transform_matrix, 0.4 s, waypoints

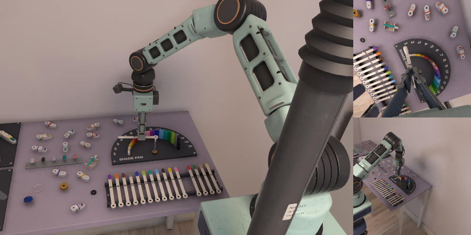R 569 204 883, -1 0 -100, 99 -14 -1, 9. Base. Camera -345 382 1626, 77 -25 -58, -25 -96 9
matrix: 0.137 0.991 -0.006 0.569 0.991 -0.137 -0.002 0.204 -0.002 -0.005 -1.000 0.883; gripper: 0.009
base: 0.000 0.000 0.000

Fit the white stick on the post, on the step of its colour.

matrix: 0.137 0.991 -0.005 0.570 0.991 -0.137 -0.002 0.205 -0.002 -0.005 -1.000 0.875; gripper: 0.000
